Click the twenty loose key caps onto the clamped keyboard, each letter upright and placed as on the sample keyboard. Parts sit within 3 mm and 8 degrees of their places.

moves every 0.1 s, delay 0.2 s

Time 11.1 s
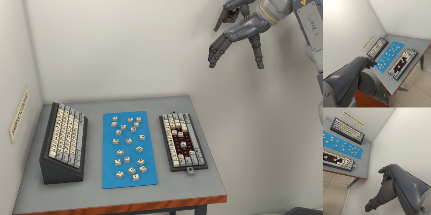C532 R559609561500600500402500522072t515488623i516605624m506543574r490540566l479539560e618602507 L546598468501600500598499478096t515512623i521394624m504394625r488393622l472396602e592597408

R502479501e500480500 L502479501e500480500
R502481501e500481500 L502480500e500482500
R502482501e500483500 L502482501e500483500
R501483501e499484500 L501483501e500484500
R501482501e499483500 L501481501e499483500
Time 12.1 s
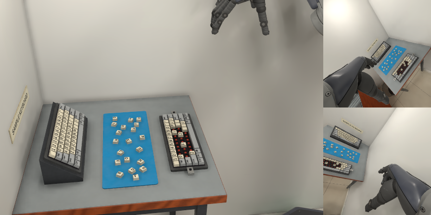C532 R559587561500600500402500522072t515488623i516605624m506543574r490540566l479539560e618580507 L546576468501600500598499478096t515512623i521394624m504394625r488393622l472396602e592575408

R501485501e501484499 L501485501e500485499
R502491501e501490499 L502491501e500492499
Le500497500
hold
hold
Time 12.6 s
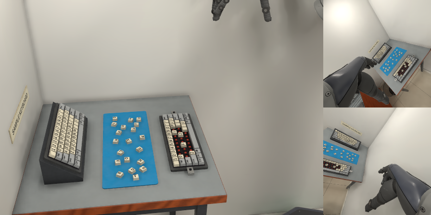C532 R559580561500600500402500522072t515488623i516605624m506543574r490540566l479539560e619573507 L546570468501600500598499478096t515512623i521394624m504394625r488393622l472396602e593568407

L501498501
hold
Le497503502
Le490510508
Le483517515
Le482519517
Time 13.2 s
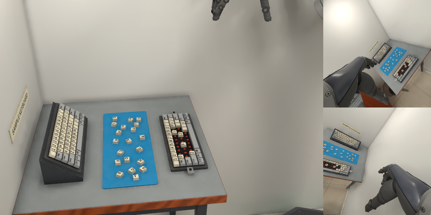C532 R559580561500600500402500522072t515488623i516605624m506543574r490540566l479539560e618573507 L546569468501600500598500478096t515512623i521394624m504394625r487393622l472396602e591570409

hold
hold
R502499500
hold
hold
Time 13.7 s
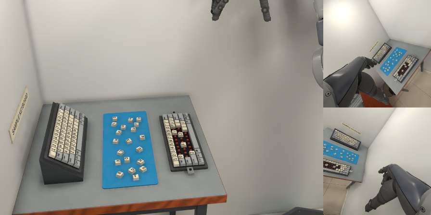C532 R559580561500600500402500522072t515488623i516605624m506543574r490540566l479539560e618573507 L546569468501600500598499478096t515512623i521394624m504394625r487393622l472396602e586575413

hold
B502504502
B506512505
B512521509
B516530513
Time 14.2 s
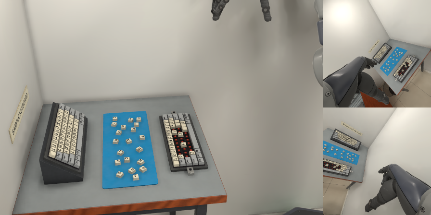C532 R558580560500600500402500521072t515488623i516605624m506543574r490540566l479539560e617573505 L546569467500600500598500479096t515512623i521394624m504394625r488393622l472396602e585575410

B520538516
B524545519
B526551521
B528555523
B529557524
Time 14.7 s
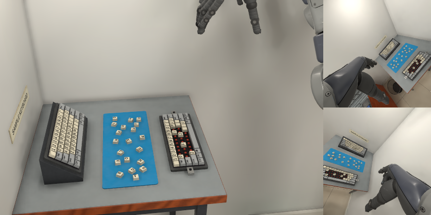C532 R538581533500600500401500515072t515488623i516605624m506543574r490540566l479539560e602573482 L532570439501600500599499485096t515512623i521394624m504394625r488393622l472396602e576575386

B530558525
B530558525
B529556524
B527553522
B525548520
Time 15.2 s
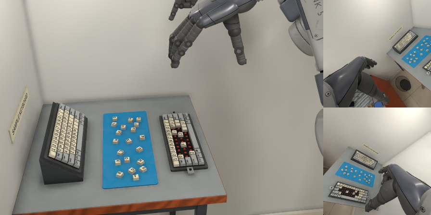C532 R515580491500600500400500505072t515488623i516605624m506543574r490540566l479539560e583573448 L517570398501600501600499495096t515512623i521394624m504394625r487393622l472396602e567575350

B522542518
B518535515
B514527512
B510518508
B505509504
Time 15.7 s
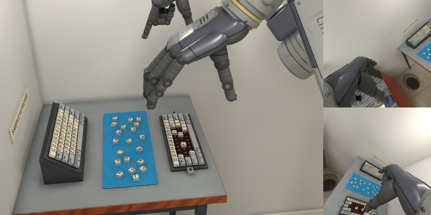C532 R501580462500600501400500499072t515488623i516605624m506543574r490540566l479539560e572573423 L510570369501600501600499501096t515512623i521394624m504394625r487393622l472396602e561575324

hold
hold
hold
hold
hold
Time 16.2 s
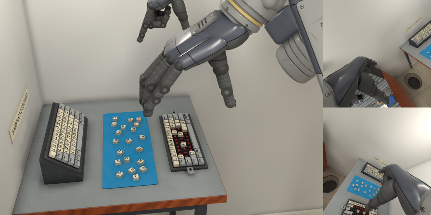C532 R500580461500600500400500499072t515488623i516605624m506543574r490540566l479539560e570573421 L510569368500600500600500502096t515512623i521394624m504394625r488393622l472396602e561575322

R500502499t500505501i500496501 L500500499
R501504502t500512501i500489501
Rt500512501i500488501
Rt500512499i499486495
Rt500510493i500487488
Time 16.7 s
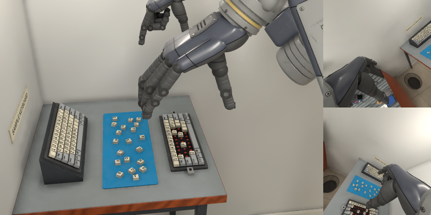C532 R500582460500600500400500498056t515498624i516595625m506543574r490540566l479539560e571574421 L509569366501600501600499502096t515512623i521394624m504394625r487393622l472396602e561575322

Rt500513485i501487483
Rt500511484i501490487
Rt501510489i501490494
R502500502t501512495i501490499
R503499503i500495500
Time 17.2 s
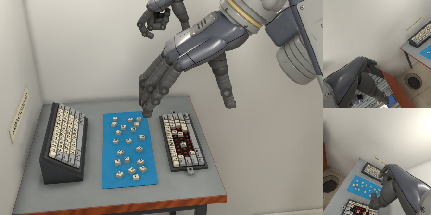C532 R500581460500600500400500498029t516516608i516575608m506543574r490540566l479539560e571574421 L509569366501600501600499502096t515512623i521394624m504394625r487393622l472396602e561575322

Rt500504499i500496500
Ri500498500
Rt500499500
Rt501502500
Rt500501499i500497499
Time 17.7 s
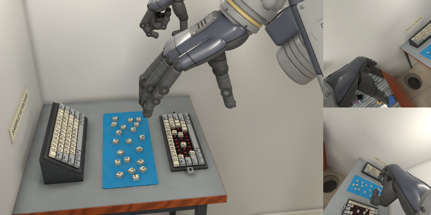C532 R500581460500600500400500498017t516524607i517568608m506543574r490540566l479539560e571574421 L509569367501600501600499502096t515512623i521394624m504394625r488393622l472396602e561575322

R499498503500501502500t501505498i501494498m500500498r500500497l500500498
R495494506501501504500t500502500i500500499m500500501r500500499l501500500e495504502
R490489509502502506500i500502501m500500501r500500501e487508506
R486485512503502508500t500499501r500500501l500500501e483510507
R483482514504503510500e481513510 Le499501500
R480479516505503513500e477518514
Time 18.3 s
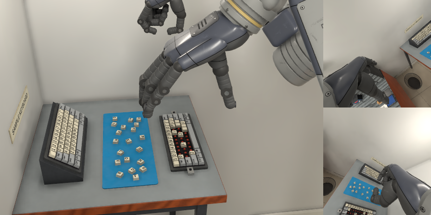C532 R496578463493600502400493501013t517527606i517567608m506543574r490540566l479539559e566576423 L509569367501600501600499502096t515512623i521394624m504394625r488393622l472396602e561575322

R478476517507503514500e474520518
R476474517508502515500e473519522
R475473516510501515500e472522526
R475476514511500515500e471527532
R474480511512499514500e472528536
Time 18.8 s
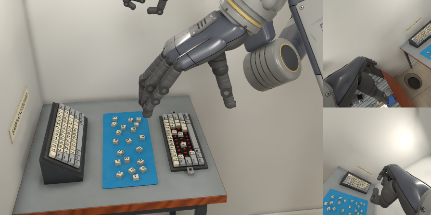C532 R483565471469594515405469503014t517526606i518567608m506543574r490540566l478539559e552587433 L509569367501600501600499502096t515512623i521394624m504394625r487393622l472396602e561575322

R473485508513497512500e474528541
R472494505514495509500e477529545
R471505503514494507500e481530550
R471518504513493503500e486531554
R472529509511493499500e490527555
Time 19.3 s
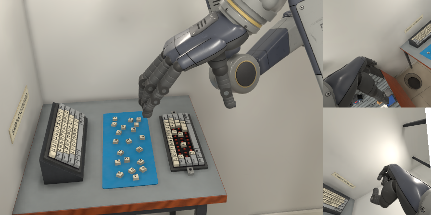C532 R466557476449579535414450487014t517526606i518567608m506543574r490540566l478539559e538602456 L509569367501600501600499502096t515512623i521394624m504394625r487393622l472396602e561575322

R474537518508494496500e495524556
R478543527506495494500e499521556
R482547535503496492500e504518555
R487550541501497490500e508516553
R493553543499498489500e513515550
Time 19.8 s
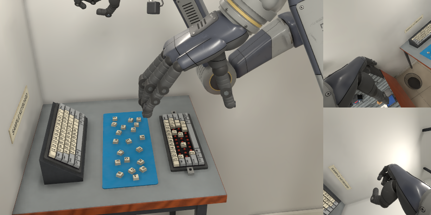C532 R451576484449575543414459470014t517526606i518567608m506543574r490540566l478539559e536615486 L509569367501600501600499502096t515512623i521394624m504394625r488393622l472396602e561575322

R498557544497499489500e517515547
R503559544495500488500e521514544
R509560542493501488500e523513540
R514558540491501488500e526512536
R518556538490502489500e527511532
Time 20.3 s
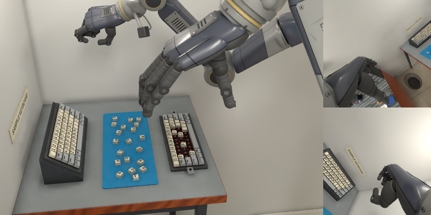C532 R449608507466586539407477470014t517526606i518567608m506543574r490540566l478539559e545623512 L509569367501600501600499502096t515512623i521394624m504394625r487393622l472396602e561575322

R522553534489503490500e527510527
R524549530489503491500e526510522
R524544526489503491500e525508519
R524540522489504492500e523506516
R523534518489504494500e521506512
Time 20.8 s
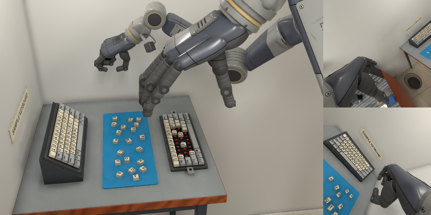C532 R460638525486596522403491477014t517526606i518567608m506543574r490540566l478539559e560629526 L509569367501600500600499502096t515512623i521394624m504394625r488393622l472396602e561575322

R521529514490504495500e519505509
R519524511492504496500e516504507
R516519509493503497500e513503505
R513515506495502497500e509502504
R509510504497502498500e506501503
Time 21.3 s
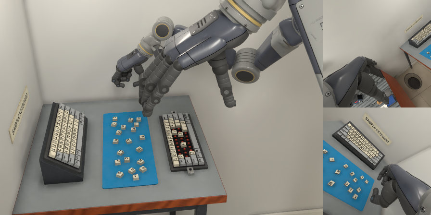C532 R472655533497600505401498485014t517526606i518567608m506543574r490540566l478539559e571632531 L509569367501600500600499502096t515512623i521394624m504394625r487393622l472396602e561575322

R505505502498501499500
hold
hold
hold
hold
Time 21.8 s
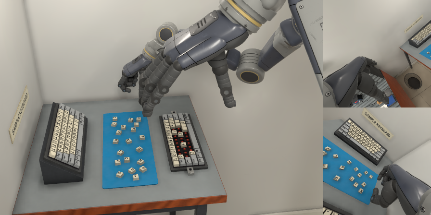C532 R474659535500600500401500487014t517526606i518567608m506543574r490540566l478539559e573632532 L509569367501600500600499502096t515512623i521394624m504394625r487393622l472396602e561575322

hold
R501499499
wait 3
R502512499
R502526500499500500500
R502532500
R501529500
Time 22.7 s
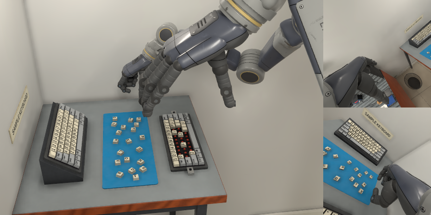C532 R475663534500600500401500487014t517526606i518567608m506543574r490540566l478539559e574634530 L509569367501600500600499502096t515512623i521394624m504394625r487393622l472396602e561575322

R501517500
hold
hold
hold
R502502493500505500500
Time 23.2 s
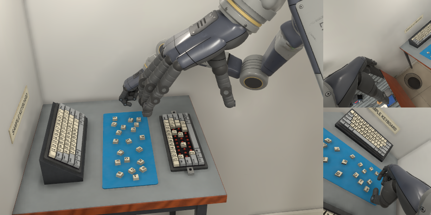C532 R475673534500600499401500487014t517526606i518567608m506543574r490540566l478539559e575636528 L509569367501600500600499502096t515512623i521394624m504394625r487393622l472396602e561575322

R503505482500510500500
R504511465501519500500
R505515451501528500500
R506518443500532500500
R506518441500533500500e497510471
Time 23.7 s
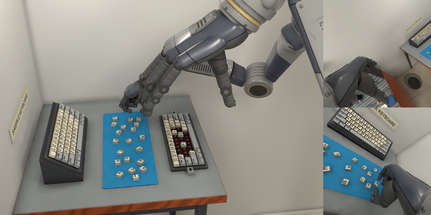C532 R476677521500600500401500515014t517526606i518567608m506543574r490540566l478539559e579643518 L509569367501600500600499502096t515512623i521394624m504394625r488393622l472396602e561575322

R506518443500533500500e488503477
R506517448501531501500e480499480
R504512462501523501500
R502506478500514500500
R502504491499507500500
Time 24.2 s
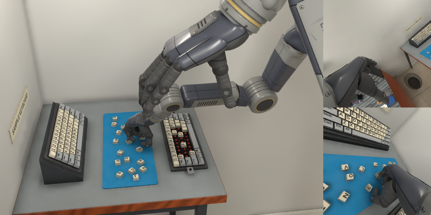C532 R479686492499600501424499565014t517527606i518567608m506543574r490540566l478539559e573645505 L509569367501600500600499502096t515512623i521394624m504394625r487393622l472396602e561575322

R502503498
hold
Rt502497503
hold
Rt502496503
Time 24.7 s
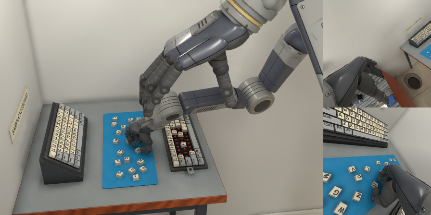C532 R480687490499600501428499569012t516528605i518567608m506543574r490540566l478539559e571644504 L509569367501600500600499502096t515512623i521394624m504394625r488393622l472396602e561575322

Rt502496503
R500505501
R500508502t502496504
R500510502
R501500501t503495504
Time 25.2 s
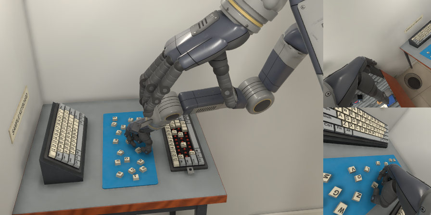C532 R479687490499600501428499569013t516528605i518567608m506543574r490540566l478539559e571644504 L509569367500600501600500502096t515512623i521394624m504394625r487393622l472396602e561575322

hold
Rt503496503
Rt499502499
R502498502
Rt498503498
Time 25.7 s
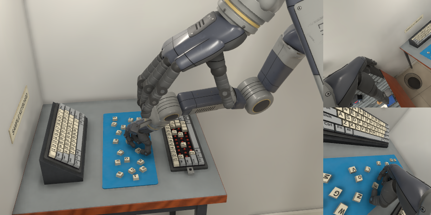C532 R479687490500600500428500569017t519523608i518567608m506543574r490540566l478539559e571644504 L509569367501600501600499502096t515512623i521394624m504394625r488393622l472396602e561575322

R501499502
hold
hold
hold
hold
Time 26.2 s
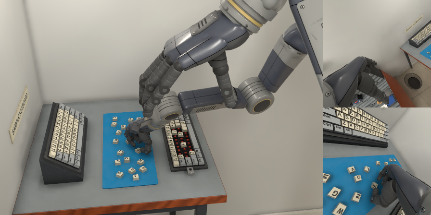C532 R479687490500600500428500569014t517526607i518567608m506543574r490540566l478539559e571644504 L509569367501600500600499502096t515512623i521394624m504394625r488393622l472396602e561575322

hold
hold
R501498500
R501497499500500499500
R501498498
R502500498
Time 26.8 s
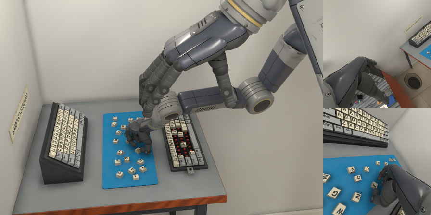C532 R479686490500600500428500569014t517526607i518567608m506543574r490540566l478539559e571644504 L509569367501600500600499502096t515512623i521394624m504394625r488393622l472396602e561575322

R502502499
R501503499
R501504500
R501503501
R501503501
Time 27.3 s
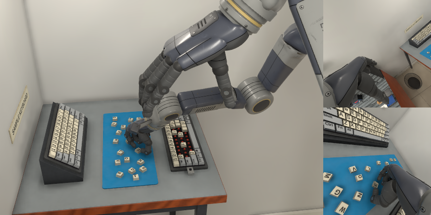C532 R480687489501600500428500569014t517526607i518567608m506543574r490540566l478539559e571644504 L509569367501600501600499502096t515512623i521394624m504394625r487393622l472396602e561575322

R501503500
R501503500i499501500
R501504500
R501500500
R501499501
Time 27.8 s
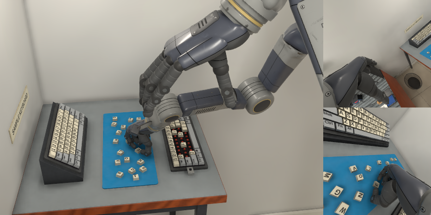C532 R480688489500600500428500569014t517526606i517567607m506543574r490540566l478539559e571644504 L509569367501600500600499502096t515512623i521394624m504394625r488393622l472396602e561575322

hold
hold
Ri499501501
hold
R502499499t500505500i500496501
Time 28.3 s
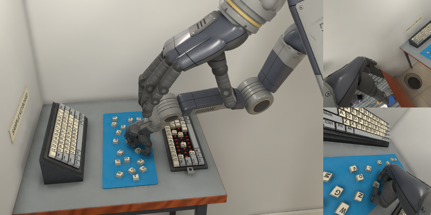C532 R479688489500600500428500569014t517526606i517567607m506543574r490540566l478539559e571644504 L509569367501600501600499502096t515512623i521394624m504394625r487393622l472396602e561575322

R501498498500499500500
Ri501495500
Ri501494500
R501499500i501494500
Rt500501500i500494500
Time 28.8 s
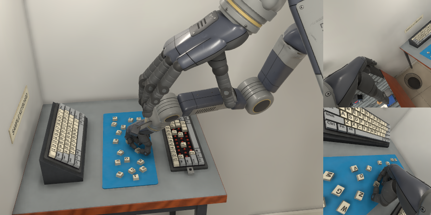C532 R480688488501600500427500568007t517531607i518563608m506543574r490540566l478539559e571644504 L509569367501600500600499502096t515512623i521394624m504394625r487393622l472396602e561575322

Rt500503500i500494499
Rt500500499i500498498
R501497501t501503498i501496497m500500498r500500498l501500499
R501493501t501505497i501494496m500500497r500500497l501500497
R505485500499502501500t501506497m500500497
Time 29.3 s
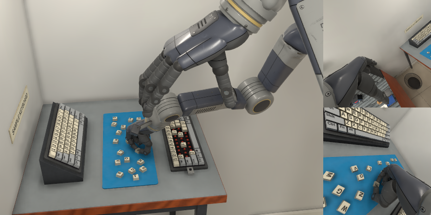C532 R480687488501600500427500568005t517531607i518559608m506543574r490540565l478539559e571644504 L509569367501600500600499502096t515512623i521394624m504394625r488393622l472396602e561575322

R512477500499506501500t500506497i501492497m500500497r500500497l501500497
R526479499500515500500m500500497r500500497l501501498
R544487497500526500500m500500497l501501498
R555495496500533500500i502492496m500500497r500500497l500500498
R558500497500535499500
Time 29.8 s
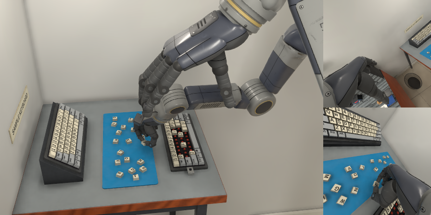C532 R491678488499600499444500583004t518532607i518559609m506543569r490540561l479540555e574646501 L509569367501600500600499502096t515512623i521394624m504394625r487393622l472396602e561575322

R550506498501530499500t500506496m500500497r500501497l500500498
R534514499501520499500
R518514500500511499500m500500497r500501498l500501498
R507507501
hold
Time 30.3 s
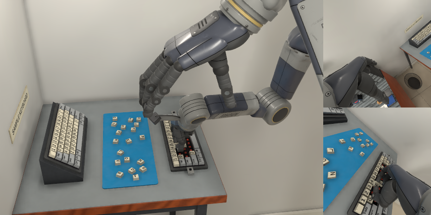C532 R512682487499600500486500599004t518532607i519559609m506543565r490541558l479540552e583649496 L509569367501600501600499502096t515512623i521394624m504394625r487393622l472396602e561575322

R501500501500500500500m500501499r500501499l500501499
hold
hold
Rm500501499r499502499
hold
R500500501
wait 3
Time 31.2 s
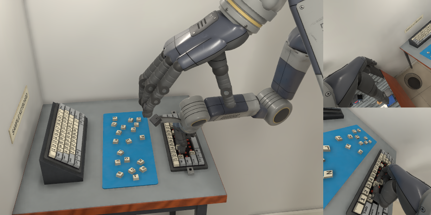C532 R512683487500600500487500599005t518532607i519559609m506545562r490543556l478542551e583649496 L509569367501600501600499502096t515512623i521394624m504394625r487393622l472396602e561575322

R501501501500502500500
R502501501500504500500
R501502500
R501502500
hold
hold
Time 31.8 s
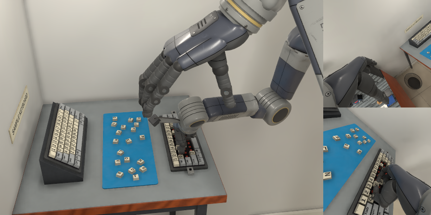C532 R512684487500600500491500600005t518532607i519559609m506545562r490543556l478542551e582649496 L509569367501600501600499502096t515512623i521394624m504394625r488393622l472396602e561575322

hold
Rt500503499i500496498
Rt500499500i500499500
Rt500498500i500502500
Rt500497501i500503500
Rt500496501i500505500
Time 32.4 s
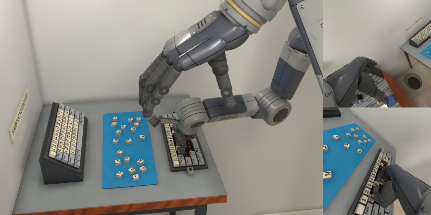C532 R512684487500600500491500600006t518531607i519559609m506545562r490543556l478542551e583649496 L509569367501600501600499502096t515512623i521394624m504394625r488393622l472396602e561575322

Rt500497499i500506499m500499502r500499502l500499501
Rt500500499i499504499m500499507r500498504l500499504
Rt500501499m500498508r501497505l500499503
R501498500499500500500m500499507r500499506l501499505
R501495499497500500500m500500505
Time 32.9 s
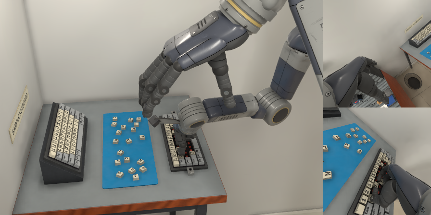C532 R512684487500600500491500600012t518528607i518566608m506544567r490541558l478541553e583649496 L509569367501600501600499502096t515512623i521394624m504394625r487393622l472396602e561575322

R502495494496500500500i500499500m500501504r500500504l500500503
R504499487495500500500l500500502
R505503486495500499500m500500501r500500502
R503505493r500500502
R501507499499500500500l501500501
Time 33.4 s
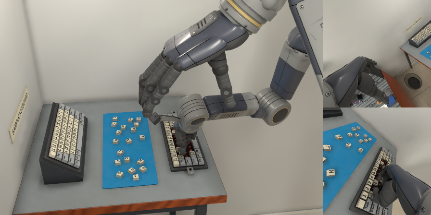C532 R513683482500600493490507599011t518529607i518565608m506544574r490540565l478540558e582649495 L509569367501600500600499502096t515512623i521394624m504394625r487393622l472396602e561575322

R501509500
R502510500i499501501
Ri499502502l500499501e500500503
hold
Ri499503504
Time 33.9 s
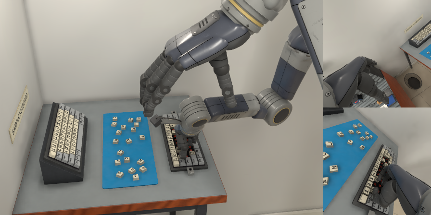C532 R513684482499600493491507599010t518529606i518563605m506543574r490540566l479540559e582649496 L510569367500600500600500502096t515512623i521394624m504394625r488393622l472396602e561575322

Ri499503505
hold
Ri499503506
R502503499500499499500i498504506
R502495499501499499500
R500490498503498499500
